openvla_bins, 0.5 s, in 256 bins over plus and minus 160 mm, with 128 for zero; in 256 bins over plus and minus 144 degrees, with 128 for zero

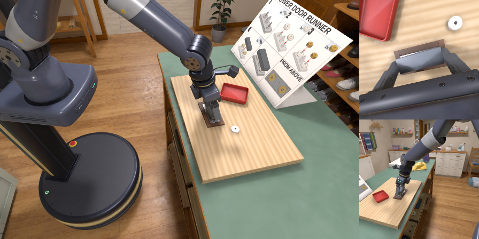R 109 -46 688, 30 54 79, 26 75 -61, 89. Base. Camera 567, 2 -64 -77

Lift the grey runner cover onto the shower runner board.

128 126 126 128 127 127 183 128 128 128
